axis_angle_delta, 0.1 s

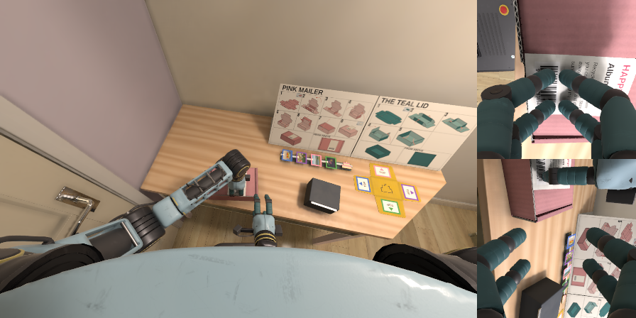R 283 -78 157, 82 -3 -57, 57 -2 82, 58, tips 18 -37 132, 19 37 131, -19 37 131, -19 -37 131. L 381 7 83, 3 0 -100, 100 -3 3, 2, tips 18 10 131, 19 -9 130, -19 -9 130, -19 10 131. Base. Head 0 60. Camera 116 0 776, 50 0 -87, 0 -100 0

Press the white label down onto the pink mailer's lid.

right position: 0.0 0.0 -0.1; rotation: -0.61 0.38 -0.69 0.1; gripper: 5.8; thumb: 0.0 0.0 0.0; index: 0.0 0.0 0.0; middle: 0.0 0.0 0.0; ring: 0.0 0.0 0.0
left position: -0.2 0.0 -0.8; rotation: 0.23 0.97 -0.02 0.2; gripper: 0.3; thumb: 0.1 -0.1 0.0; index: 0.0 -0.1 0.1; middle: 0.0 -0.1 0.0; ring: 0.0 0.0 0.0
base: 0.0 0.0 0.0
